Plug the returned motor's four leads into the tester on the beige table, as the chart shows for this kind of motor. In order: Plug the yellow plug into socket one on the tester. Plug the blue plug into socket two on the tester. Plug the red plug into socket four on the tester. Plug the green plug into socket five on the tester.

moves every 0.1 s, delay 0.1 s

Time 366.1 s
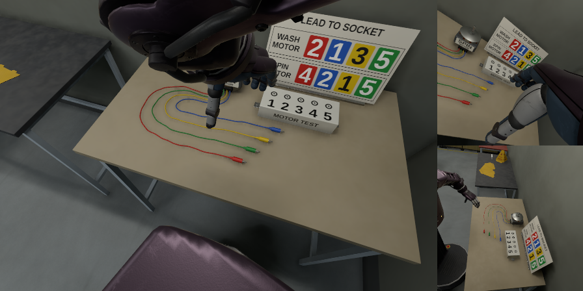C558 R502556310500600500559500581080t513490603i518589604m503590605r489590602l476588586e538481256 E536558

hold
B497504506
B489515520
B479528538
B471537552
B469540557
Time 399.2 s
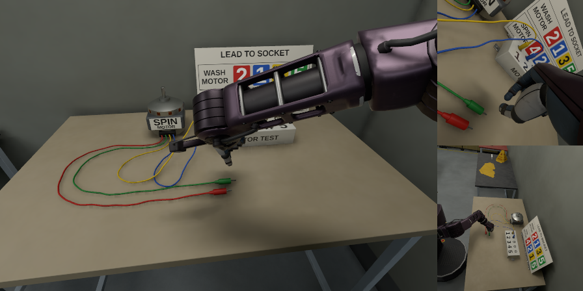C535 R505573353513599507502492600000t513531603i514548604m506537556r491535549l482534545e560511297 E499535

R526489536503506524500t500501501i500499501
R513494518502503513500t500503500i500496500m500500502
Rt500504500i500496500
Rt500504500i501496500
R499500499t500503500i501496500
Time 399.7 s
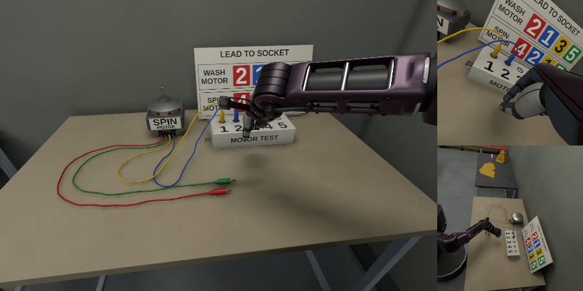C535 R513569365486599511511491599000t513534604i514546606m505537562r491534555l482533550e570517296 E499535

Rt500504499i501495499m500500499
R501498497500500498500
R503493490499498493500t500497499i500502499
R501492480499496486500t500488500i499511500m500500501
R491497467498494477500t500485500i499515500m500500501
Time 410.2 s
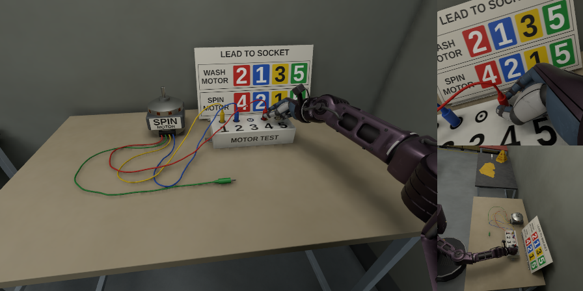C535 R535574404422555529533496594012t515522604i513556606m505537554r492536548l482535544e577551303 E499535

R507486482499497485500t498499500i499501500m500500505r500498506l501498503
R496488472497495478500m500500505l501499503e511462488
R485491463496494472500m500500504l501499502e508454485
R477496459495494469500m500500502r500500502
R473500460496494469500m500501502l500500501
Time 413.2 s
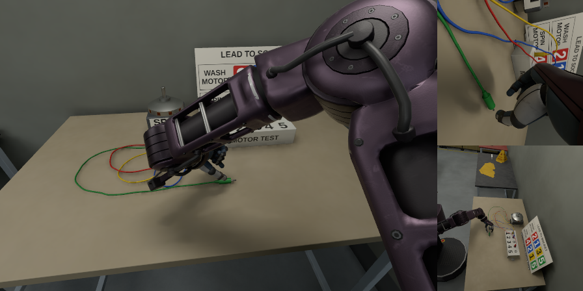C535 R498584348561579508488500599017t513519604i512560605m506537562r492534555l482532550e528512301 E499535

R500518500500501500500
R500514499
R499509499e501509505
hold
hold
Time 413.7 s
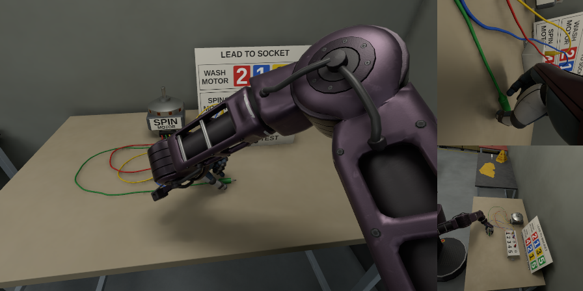C535 R498590348561579507489500599017t512519604i512560605m506537562r492534555l482532550e528517304 E499535

hold
Rt501504500i501494500
hold
hold
Rt500503501i501493500
Rt500503501i501493500
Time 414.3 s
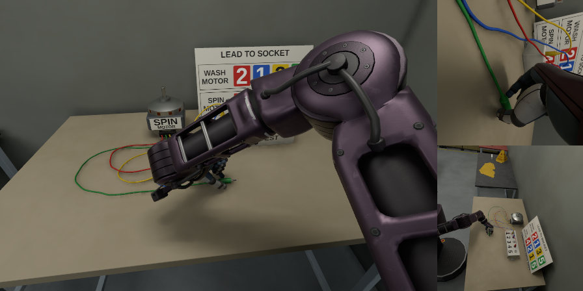C535 R498590348561579507489500599011t512523605i513555606m506537563r492534555l482532550e528517304 E499535

Rt500504500i501493499
Rt500506499i501491499
Rt500506499i501492499
hold
Rt501503499i501494498
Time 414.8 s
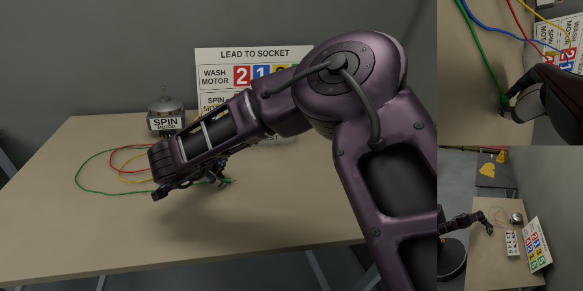C535 R498590348561579507489499599004t512527605i513551607m505537563r492534555l482532550e528517304 E499535

Rt501507498i502490496m500500498r500500499l500501499
Rt502511496i503486494m500500497r500500497l501500498
R500499499
R500495499t501511496m500500497l501500498
R502487501500501504500m500500497r500500498l501500498e507490495
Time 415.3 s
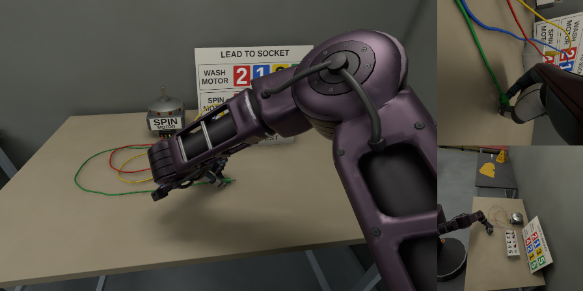C535 R499590348561579507489500599003t513527604i514549605m506537559r492534553l483533548e529517304 E499535

R506477504502502510500t501508498i500491497r500500498e517480490
R514471512503505519500t501505499i499495499m500500497r500500498l500500498e533478488
R524468521504507525500r500500498
R531470529504508529500r500501498l500501499
R535474533504508531500i501494498l500501500e567509494
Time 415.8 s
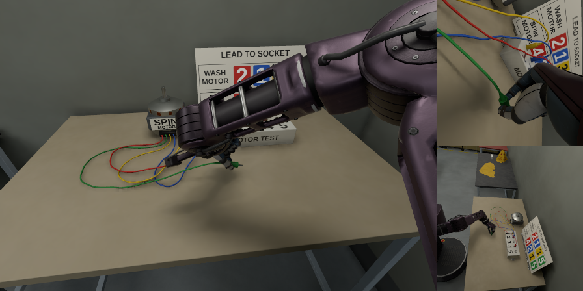C535 R506577356534594507499493600004t513527604i513549606m506537556r492534550l482533545e547510299 E499535

R536478535505508531500
R537482536505508530500
R536484536505508530500m500500501r499500500
R536487537505508531500t501507498i501494498
R536489537505508530500t501508498i501493498m499500500
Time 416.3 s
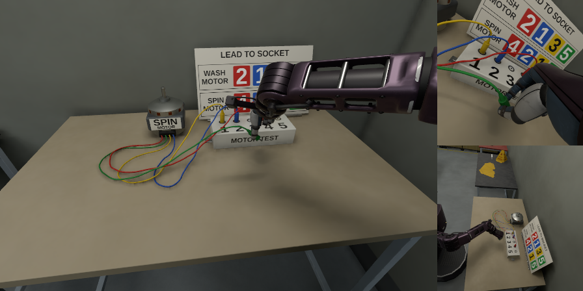C535 R522569374483598513517490598004t512526604i513549606m506537556r491535549l482534545e573520296 E499535

R536490538505508530500t501509497i501491497m500500499r500501499l500501499
R535491538505508530500t502510497i502490497m500500498
R535493540506508531500t502511497i502489496m500500498r500501498l500501498
R534496541506508530500t502512497i502488496m500500498
R531499542505508528500
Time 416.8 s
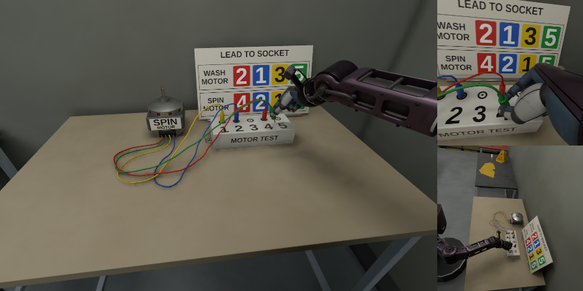C535 R539564394439575525534496594003t513527604i514549606m505537554r491536548l482535544e581536297 E499535

R524505536504507521500m500501499
R513511525502504512500t501512496
R503510513
R498505504t501511497i502490497
R498501500t501507498i501493498
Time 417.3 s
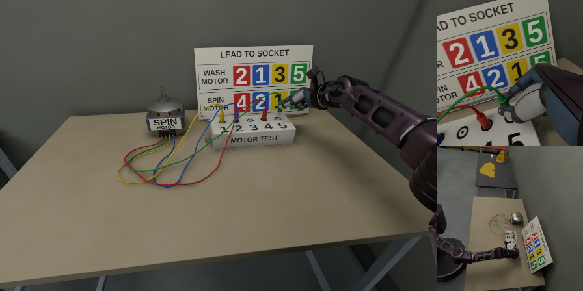C535 R545568406427561531540501592003t512527604i513549606m505538553r491536547l482535543e575547303 E499535

Rt501505499i501494498m500499501r500500501l500500501
Rm500499502
Rr500499502l501499501
Rm500500502l501499501
R498498499
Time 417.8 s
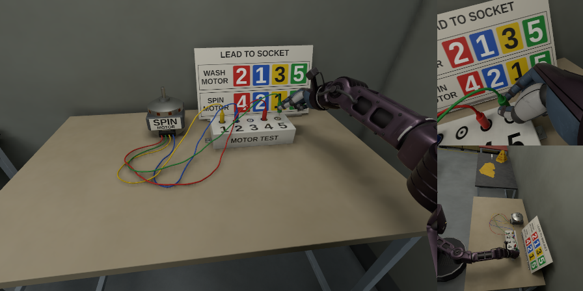C535 R545568406427561531540501592004t512526605i514549606m505537555r492535549l482534545e575547303 E499535

hold
R498498499
hold
hold
Rt502507498i500495498
hold
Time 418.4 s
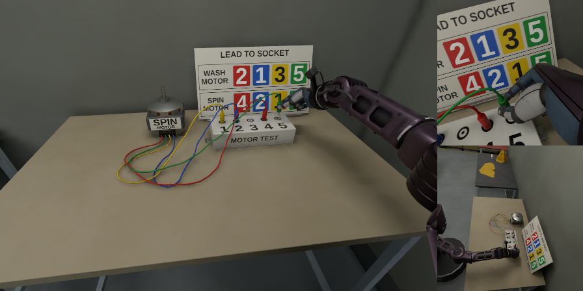C535 R545567406427561531540501592004t513526605i513549606m505537556r492535549l482534545e575546303 E499535

R500501499501500503500
R500502499501500506500
R501504499500500508500
R501503500500500508500
R501505500500500506500
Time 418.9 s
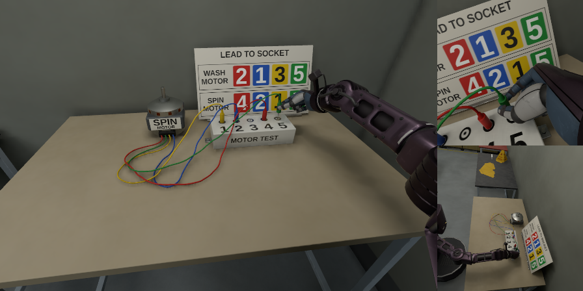C535 R545569406422554532540504592004t513527604i513549605m505537556r492535549l482534545e576550303 E499535

R500505499
R499505499
R499504499
hold
hold
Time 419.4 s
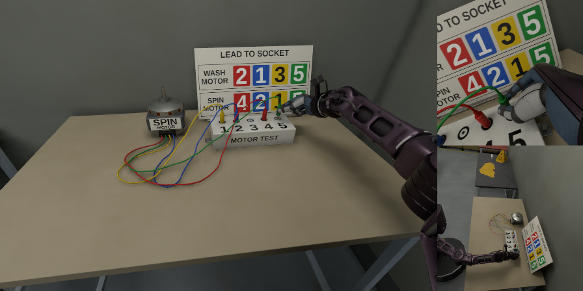C535 R545571406421552532540505592004t513527604i513549605m505537556r492535549l482534545e576552303 E499535

hold
hold
hold
R499500498
hold
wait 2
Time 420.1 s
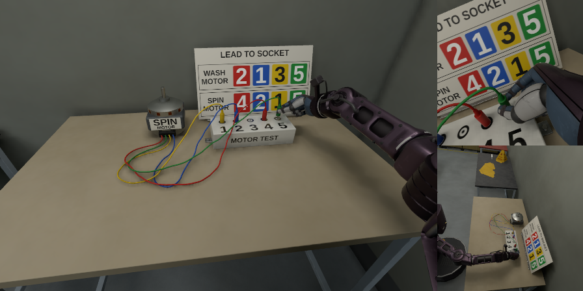C535 R545571406421552532540505592004t513527604i513549605m505537556r492535549l482534545e576552303 E499535

Rt500508498i501492498
R499500499t501513496i502488496
R499502499t501516494i503484494m500500499r500501499l500501499
R499504499m500500498r500501498
R499507499t502518494i503482493
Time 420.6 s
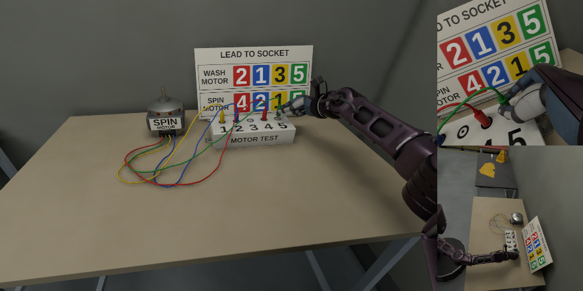C535 R545572406421552532540505592002t513528604i514549606m505538555r492536549l482535544e576552303 E499535

R499509499t502520492i503479491m500500498l500500499
R499511499t502523490i503476488
R499511499t502526488i504474486
R498513499t502529486i505471484
R498514500t503532483i506469481
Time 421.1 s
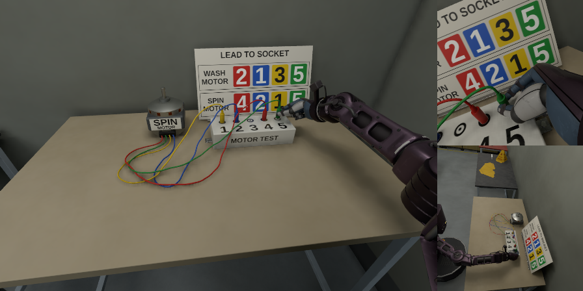C535 R546574406420551532540504592002t514528604i514548606m505538553r492536548l482535543e577554304 E499535

R498514500
Rt502531484r500501499
Rt501531484
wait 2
R498504500t500517494i503483493
R498500500t501500500i500499500
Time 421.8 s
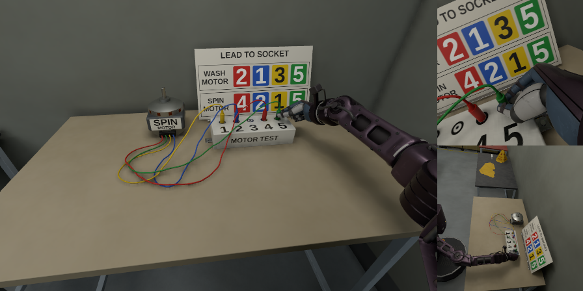C535 R546575406420551532540504592002t516529604i515548606m505538553r492537547l482535543e577555304 E499535

R498499500t500498500i499502500
R499497499t498497500i496504500
R503495497t498491499i498511499m500499502r500499502l500500501
R509492495t497490500i497511499m500500505r500499503l500499503
R515489491t498494500i499507499m500499506r500498505
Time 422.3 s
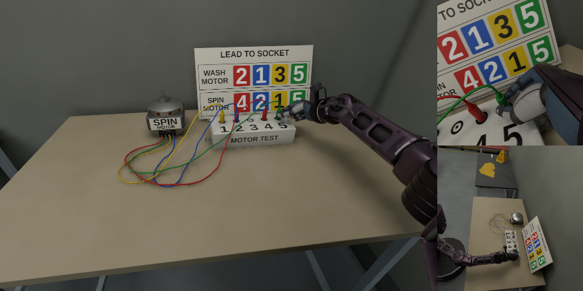C535 R547574405421552532540505592012t515522604i514556606m505537554r492536548l481535544e578553302 E499535

R519487488i499502500m500500505r500499502l501499504
R525483482t499501500m500500504r500498503l501499503
R528479477m500500503r500498503l501499503
R527477471i500499500
R523477470r500500502e528487472
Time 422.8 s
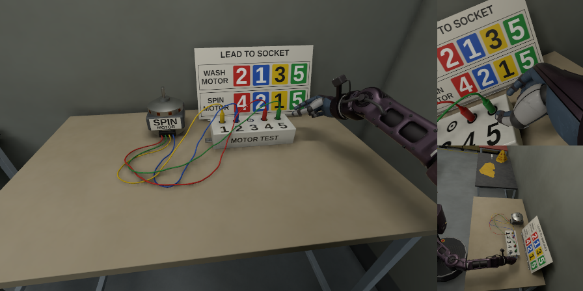C535 R558567398421552532540505592017t513518604i513560605m506536561r492533553l482533549e589550294 E499535

R517481474l500500501
R510487482
R504493490r500501501
R501497496
hold
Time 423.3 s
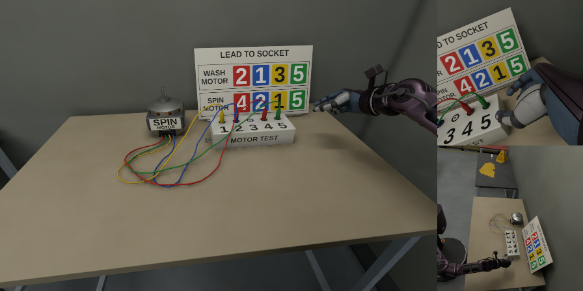C535 R565560388421552532540505592017t513519604i513560605m505536562r492534555l482533550e596546286 E499535

hold
hold
hold
hold
hold
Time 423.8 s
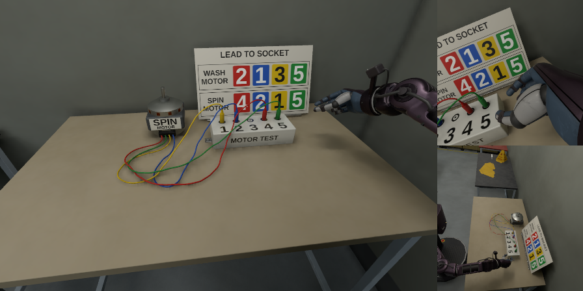C535 R565560388421552532540505592017t513519604i513560605m505536562r492534555l482533550e596547286 E499535

hold
hold
hold
hold
hold
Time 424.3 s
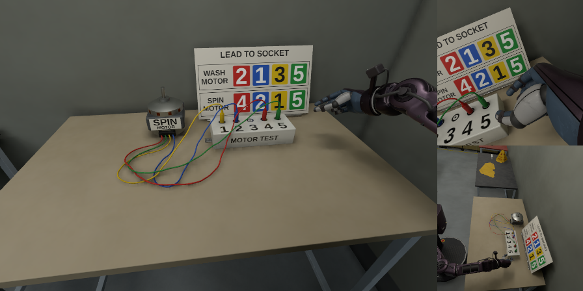C535 R565560388421552532540505592017t513519604i513560605m505536562r492534555l482533550e596547286 E499535

done
